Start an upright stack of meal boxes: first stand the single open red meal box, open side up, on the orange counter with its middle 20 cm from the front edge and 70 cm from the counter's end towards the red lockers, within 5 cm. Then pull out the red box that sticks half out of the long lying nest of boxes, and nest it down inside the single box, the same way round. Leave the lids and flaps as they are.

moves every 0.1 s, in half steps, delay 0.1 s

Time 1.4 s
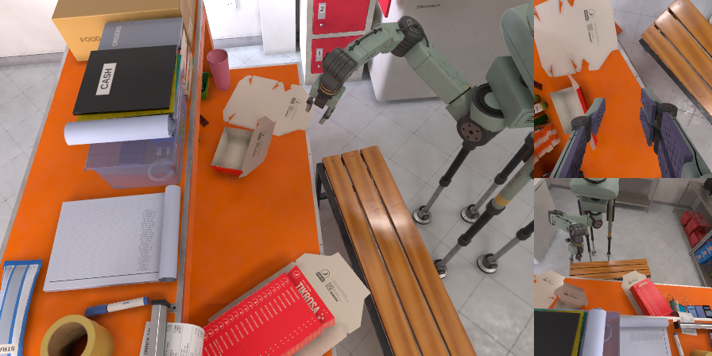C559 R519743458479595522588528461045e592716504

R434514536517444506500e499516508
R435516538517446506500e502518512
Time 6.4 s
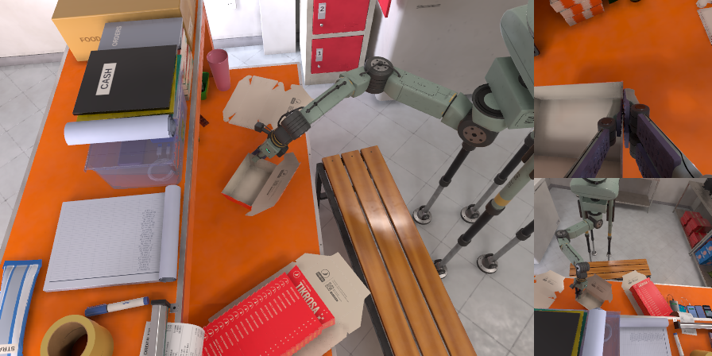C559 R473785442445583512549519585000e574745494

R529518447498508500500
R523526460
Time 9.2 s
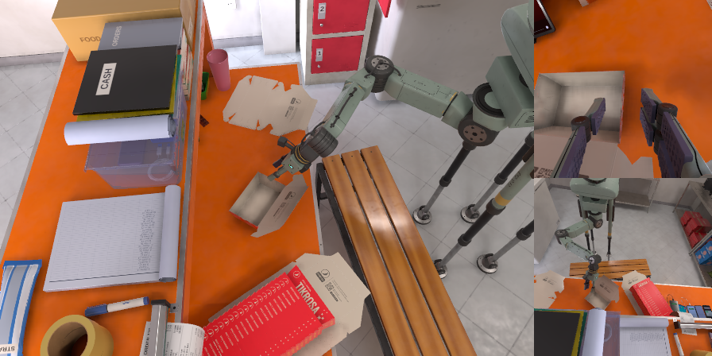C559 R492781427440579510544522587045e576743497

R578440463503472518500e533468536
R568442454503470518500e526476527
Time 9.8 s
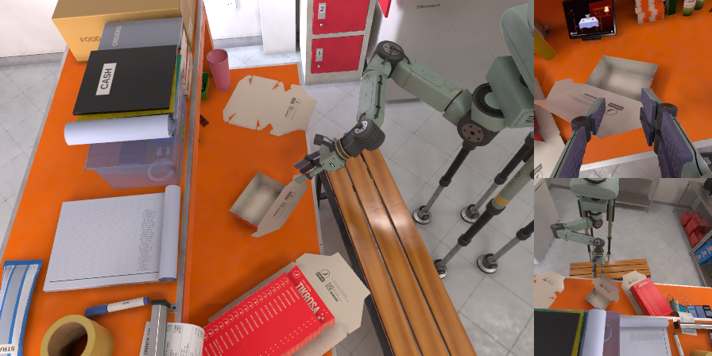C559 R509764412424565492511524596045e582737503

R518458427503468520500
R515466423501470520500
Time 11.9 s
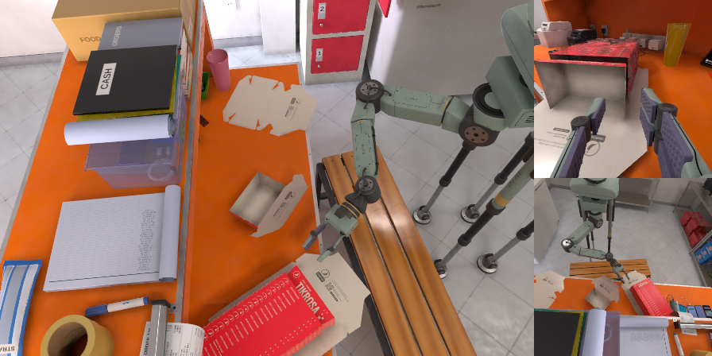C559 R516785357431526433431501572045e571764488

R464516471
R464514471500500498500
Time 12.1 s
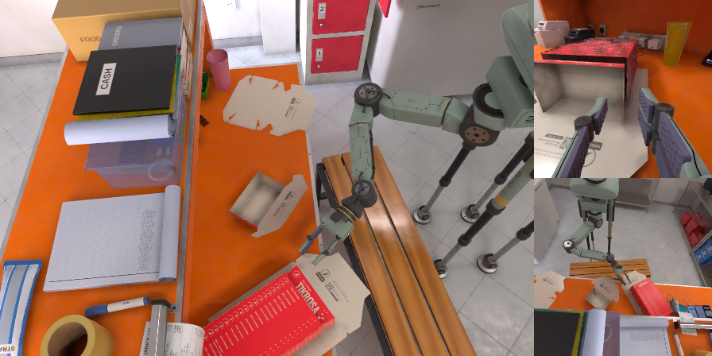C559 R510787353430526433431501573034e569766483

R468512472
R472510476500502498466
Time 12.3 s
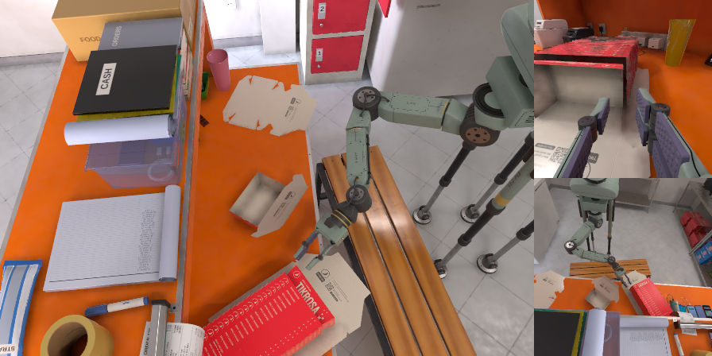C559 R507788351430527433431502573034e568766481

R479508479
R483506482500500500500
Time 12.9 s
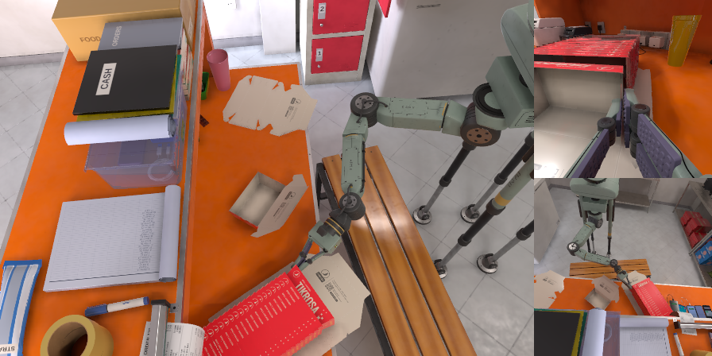C559 R503790346430527434432502573001e566766475

R516498510
R531494520
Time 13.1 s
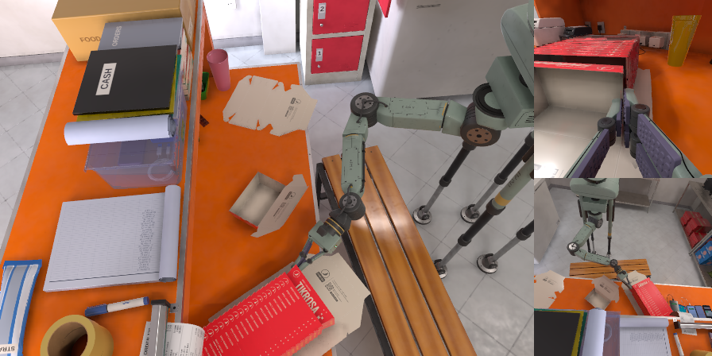C559 R503790347430527434432502573001e566766475

R542492528
R544494528
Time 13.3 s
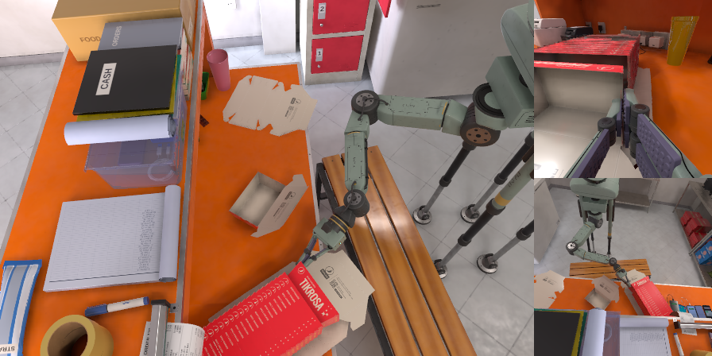C559 R509789350430527434432502573000e568766480

R529496518
hold
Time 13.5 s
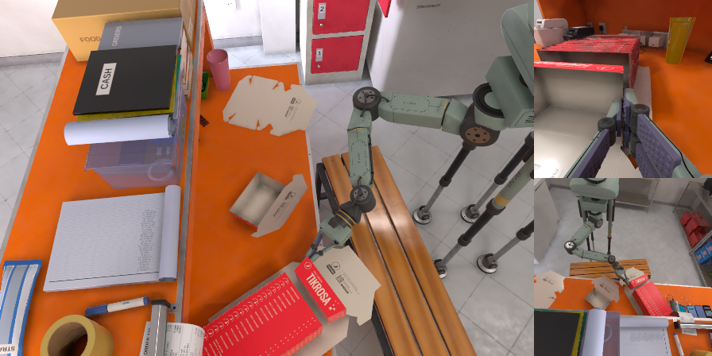C559 R513788353430527434432502573000e569767483

hold
hold
R503468506503500495500
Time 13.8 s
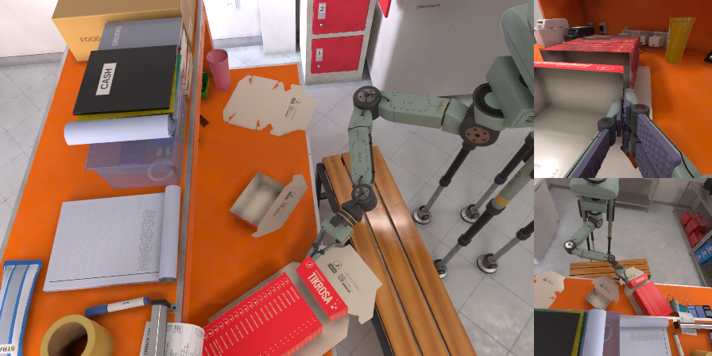C559 R513788353430527434432502573000e569766483

R504438512507500489500
R503426518511506480500
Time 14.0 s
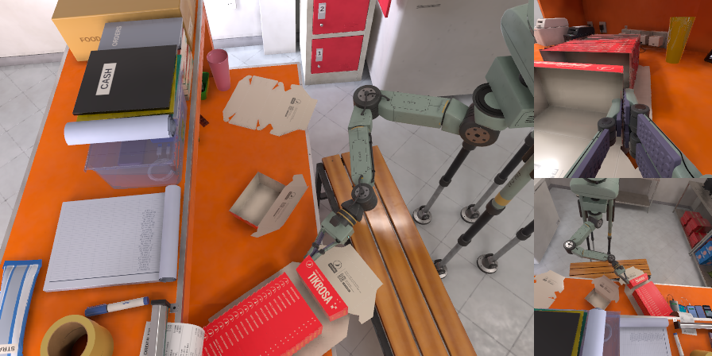C559 R513786353430528434432503573000e569763483

R501426520514512474500e499368492
R501426524516516471500e506374483
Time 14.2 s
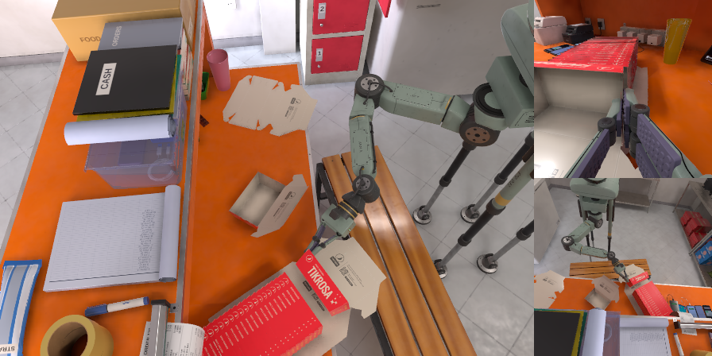C559 R513778355431535436433504574000e568750483

R498430529516520471500
R495434533514522472500
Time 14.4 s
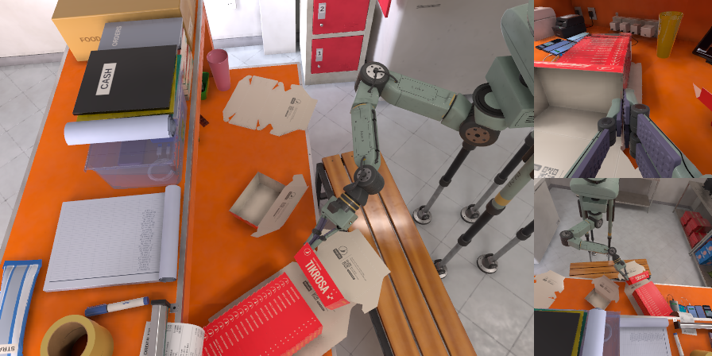C559 R513769358432546443438507578000e568736482

R493436537512524472500e512440486
R490442546510524470500e505474489
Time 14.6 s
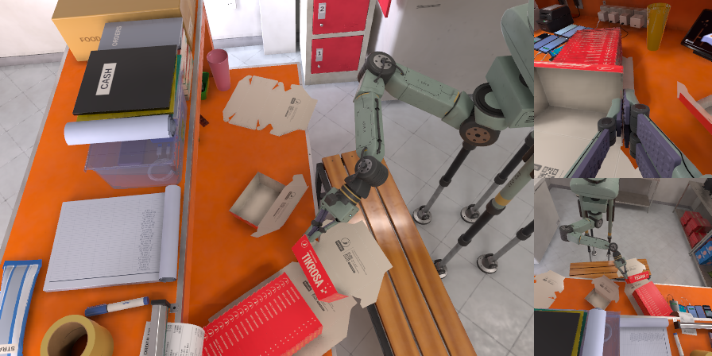C559 R512760363434558453448509585000e571723480

R487450550510522470500e503482492
R482454555508522471500e497496490
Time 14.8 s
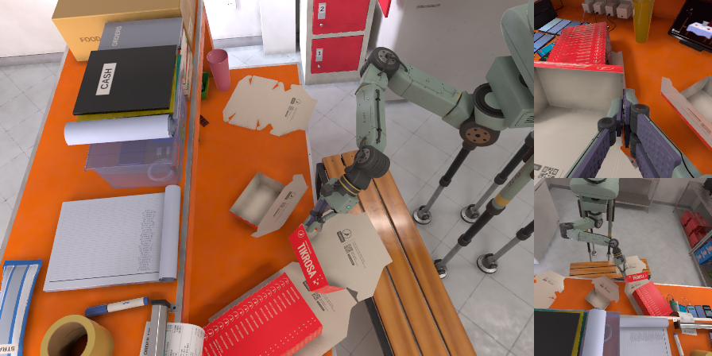C559 R512755366436565460455511589000e571722479

R480458559506524469500e494502489
R477470564506524469500e499492490
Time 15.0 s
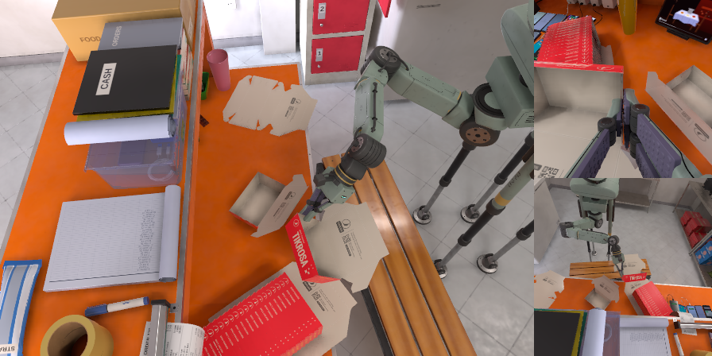C559 R510750372441573467463512592000e571721478

R473478566506524471500e503484492
R473482568504524469500e503488493
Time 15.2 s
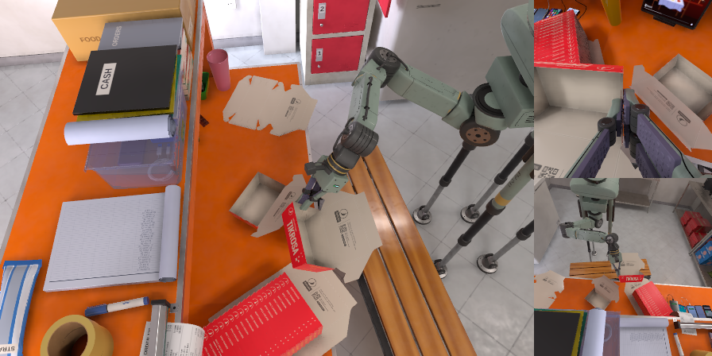C559 R507745381449582475475514596000e571719477

R474488570502524469500e501492494
R472494571500522470500e499496494
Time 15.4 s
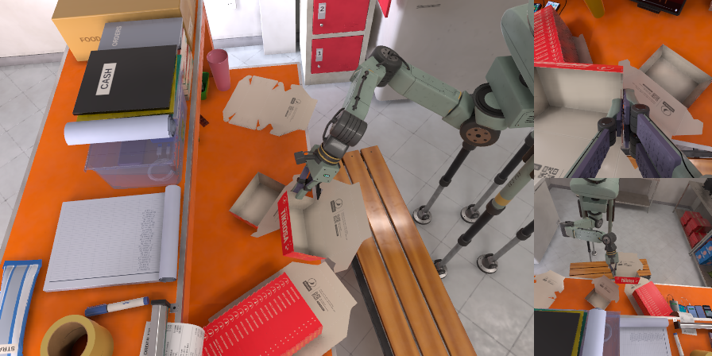C559 R505744387455587478483516597000e571719477

R471496569500522470500e497498490
R469498569498524470500e494500487
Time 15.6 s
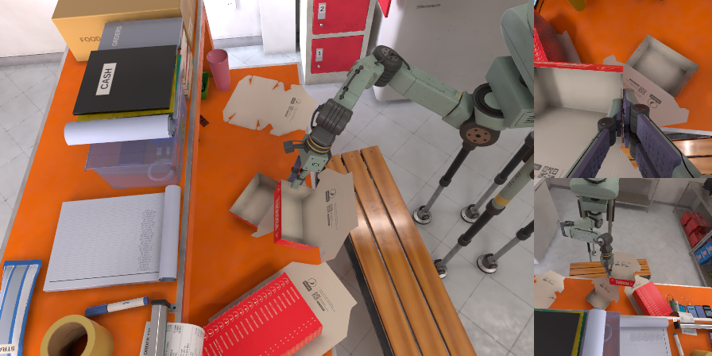C559 R502743394464591482493517598000e571718476

R469500569498524470500e494500485
R470500571496522470500e491502481
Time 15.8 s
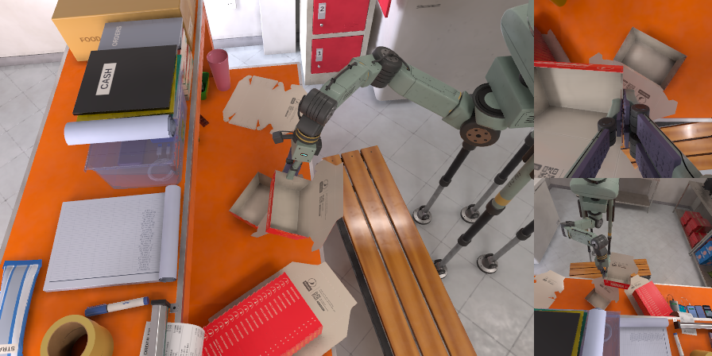C559 R498743404476596484507518598000e570718474

R471502567494522471500e493502479
R471508567494524471500e492500473
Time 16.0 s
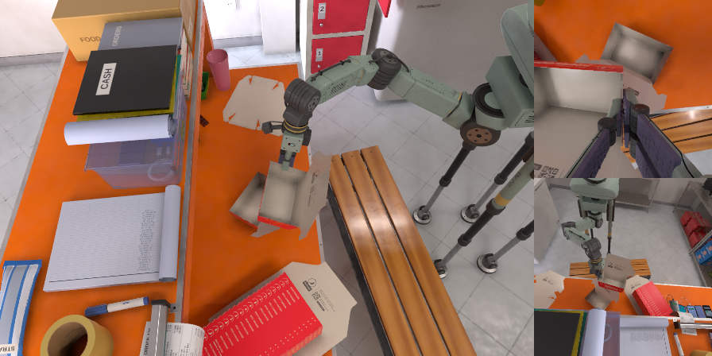C559 R496742410483597484515519597000e570718473

R467516567492524473500e487504467
R467530563492524475500e485516466
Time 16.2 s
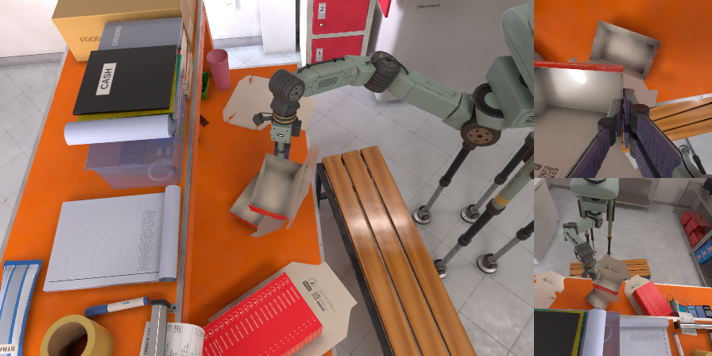C559 R493743417493598482526519595000e569718470

R466546557491526477500e481526466
R467570539494526487500e487536494
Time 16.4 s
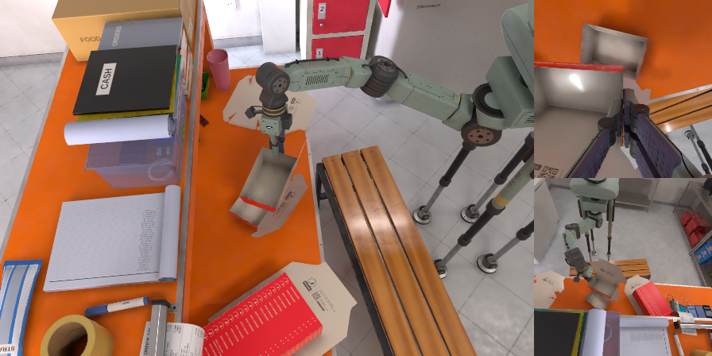C559 R488747426503597477539520590000e566722464

R471590522499524496500
R477590509502516502500
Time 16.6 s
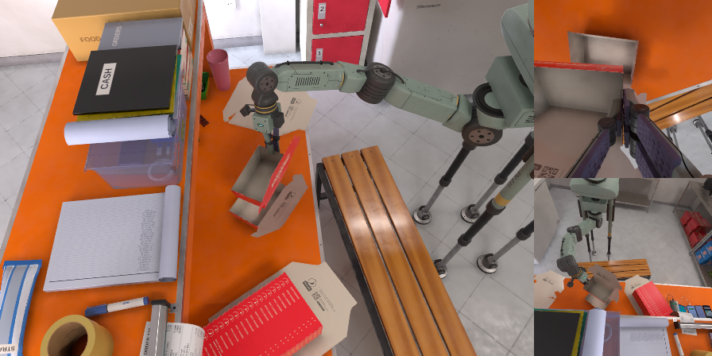C559 R485753429505597475546520587000e565724464

R482580503500508502500
R488566500
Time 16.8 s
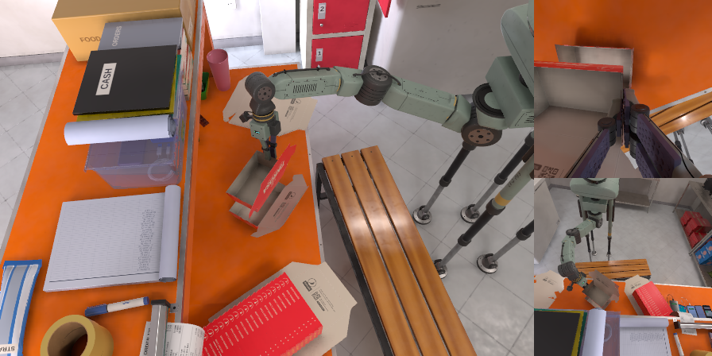C559 R482766430503597476552519583000e564732468

R492554499
R496530501
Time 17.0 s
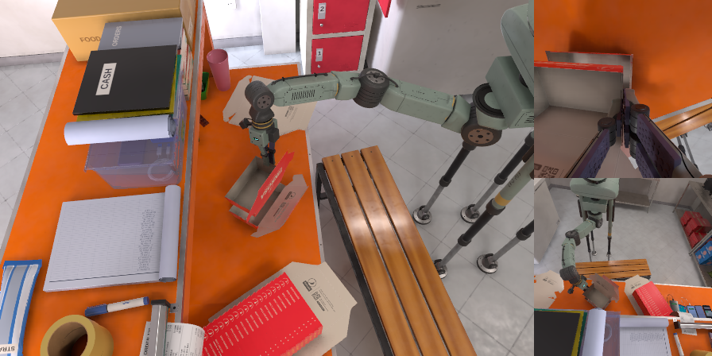C559 R481773430503597476553519583000e564735469

hold
hold
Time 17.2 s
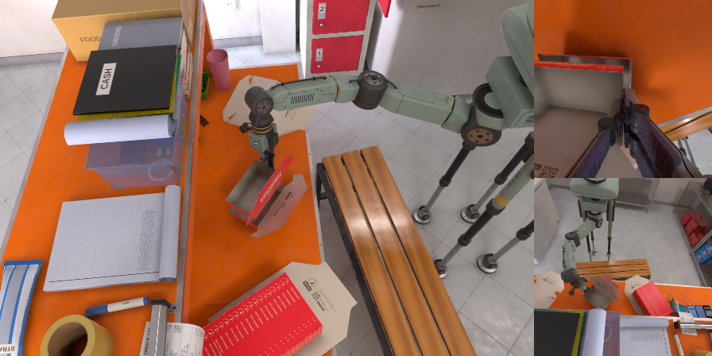C559 R481775430503597476553519583000e564736470

hold
R502516500e503502510
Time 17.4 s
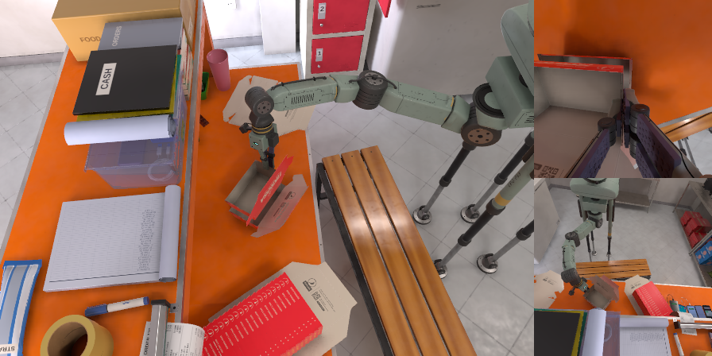C559 R481775430503597476553519583000e564736470

R504532497
R504538497
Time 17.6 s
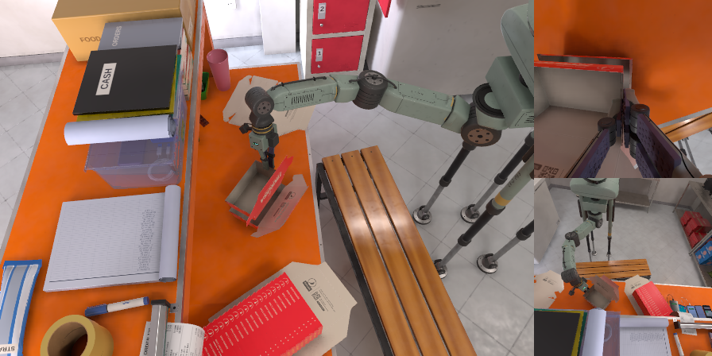C559 R481778430503597476553519583000e564737472

R504536499
R502532500
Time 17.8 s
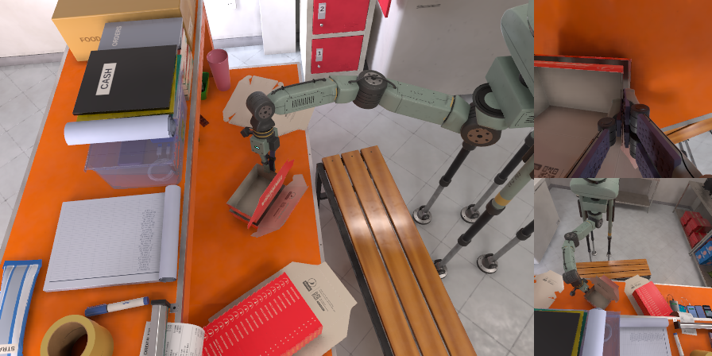C559 R481781430503597476553519583000e564738472

R500530500
R502526498
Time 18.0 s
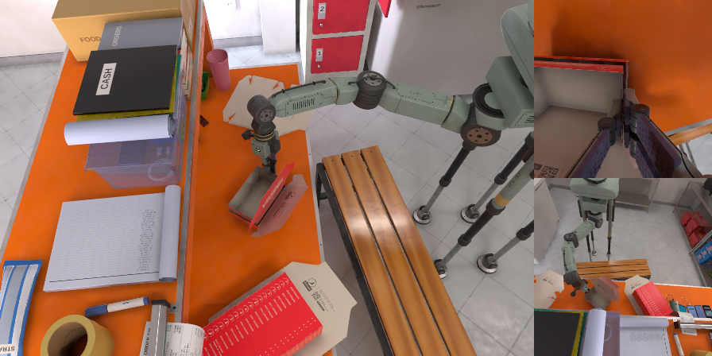C559 R482785430503597476553519583000e564741474

R502524500
R500520502
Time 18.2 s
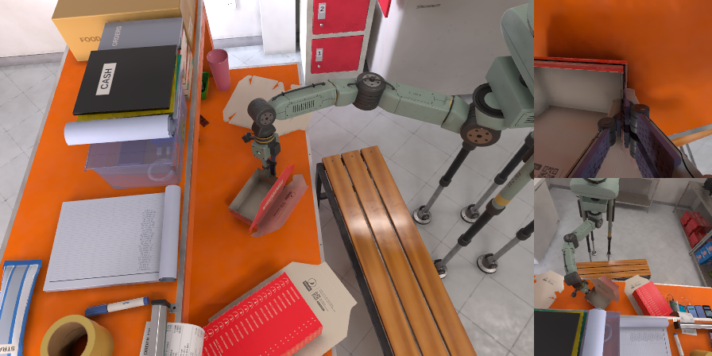C559 R482788429503597476553519583000e564743475

R498514500
R500508500
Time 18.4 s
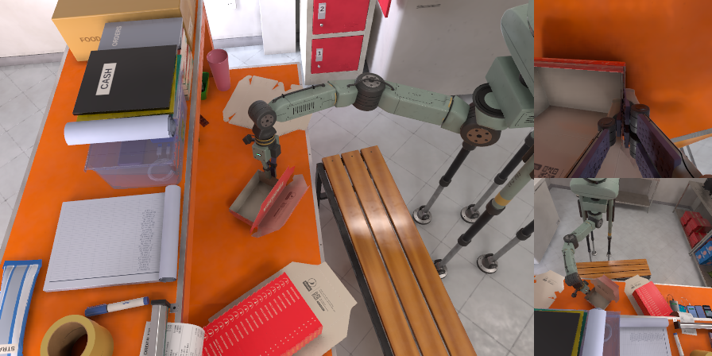C559 R482790430503597476553519583000e564744475

hold
hold
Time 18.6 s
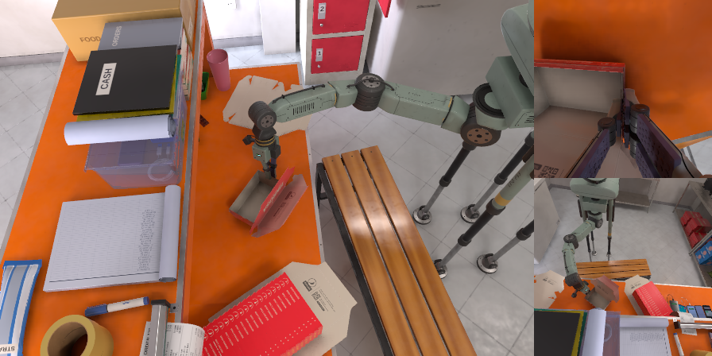C559 R482790430503597476553519583000e564744475

hold
R500504500500500498512
hold
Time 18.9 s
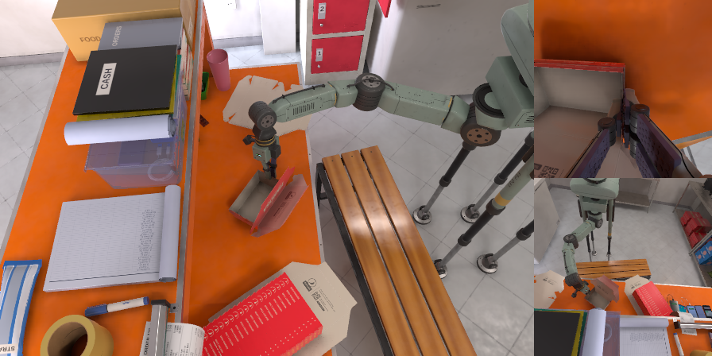C559 R482791430503597476553519583000e564744475

hold
hold
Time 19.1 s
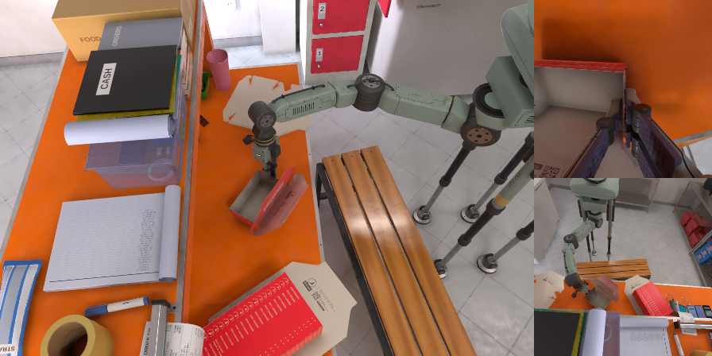C559 R482790430503597476553519583011e564744475

hold
hold
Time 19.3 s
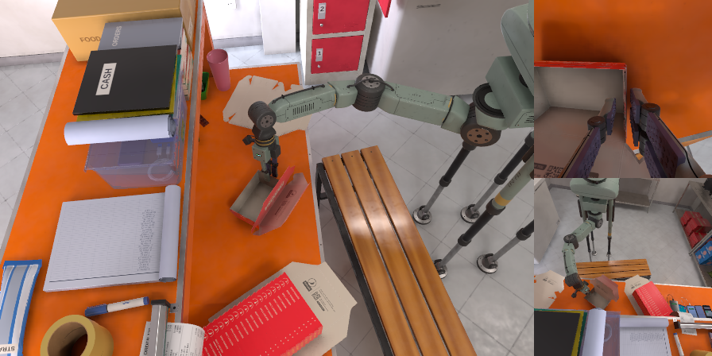C559 R482791430503597476553519583018e564744475

R500486502500500500527
R499466506e504476497
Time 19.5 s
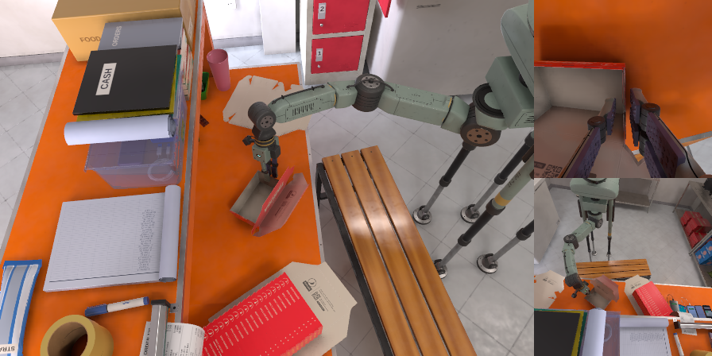C559 R482791430503597476553519583018e564744474

R497446510e503466493
R498430514e500462488
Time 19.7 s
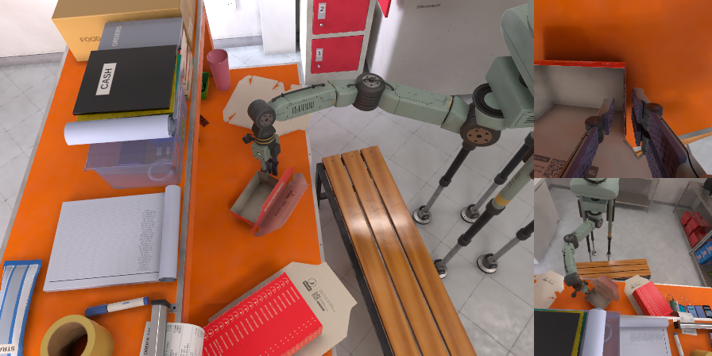C559 R482786431503597476553519583030e564740474

R500426514e500460484
R500424512
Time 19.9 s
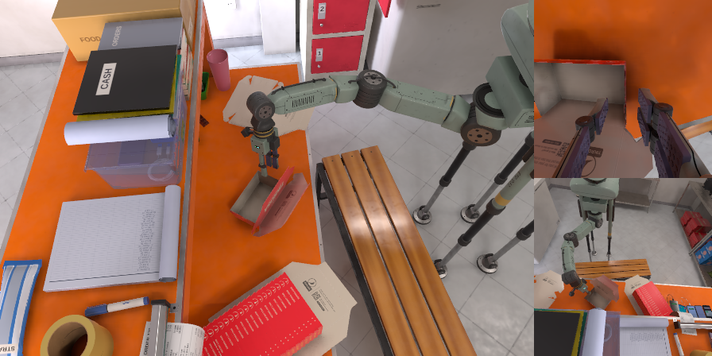C559 R482778432503597476553519583045e564736472

R497424510
R499434506
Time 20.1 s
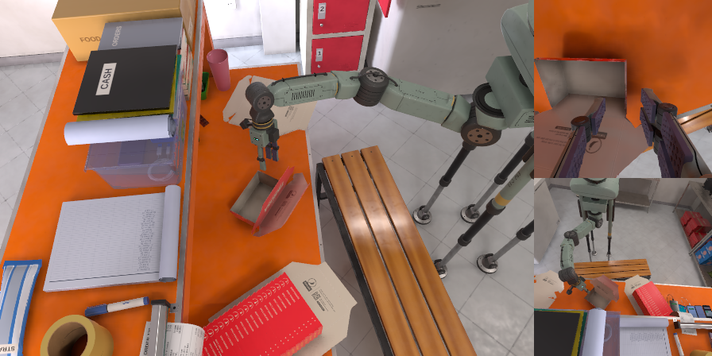C559 R482772433503597476553519583045e564733471

R499456504
R498482502
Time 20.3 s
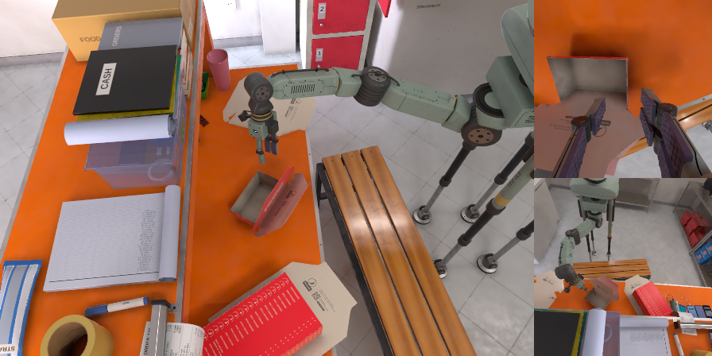C559 R481763434503597475553519583045e564728466

hold
hold
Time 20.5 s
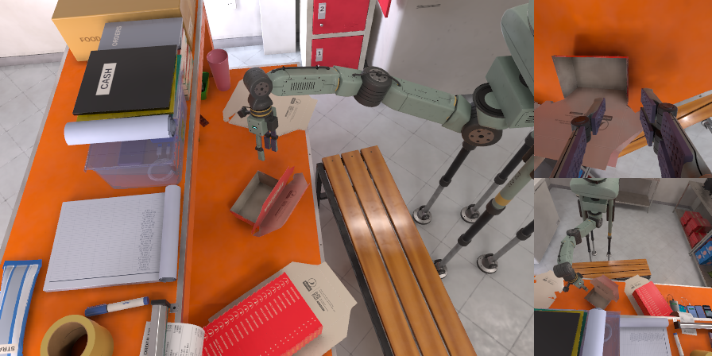C559 R481762434503597475553519583045e564728466

hold
hold
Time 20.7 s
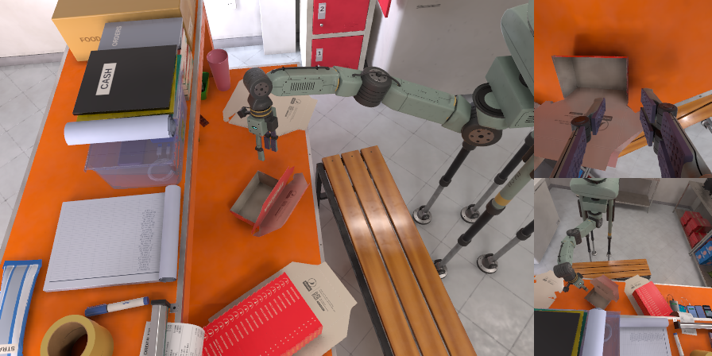C559 R481762434503597476553519583045e564728466

hold
hold
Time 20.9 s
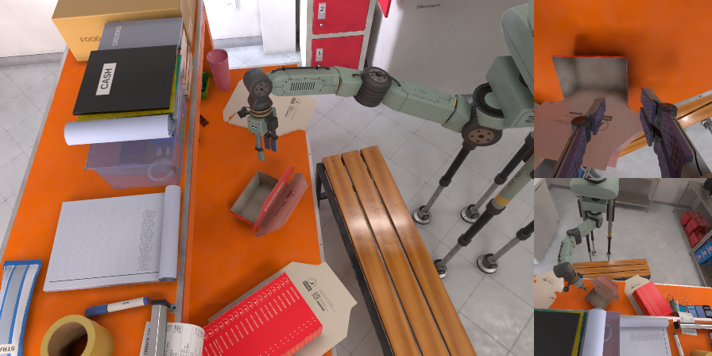C559 R481762434503597476553519583045e564728466

hold
hold
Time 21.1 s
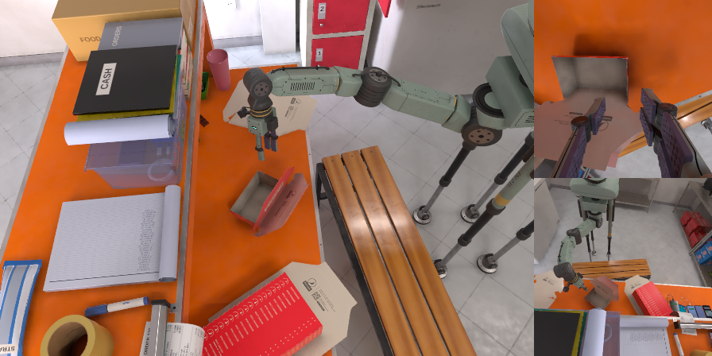C559 R481762434503597476553519583045e564728466

hold
hold
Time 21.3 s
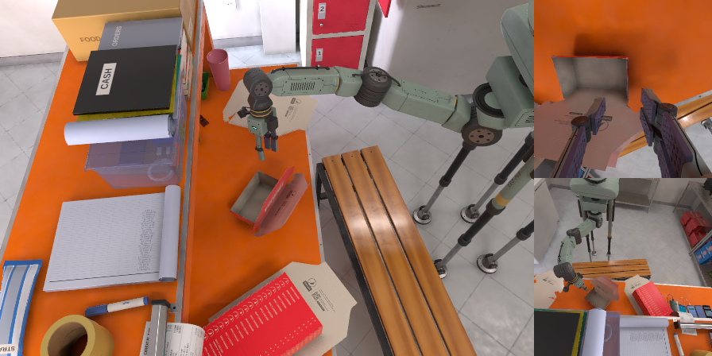C559 R481762434503597476553519583045e564728466

done
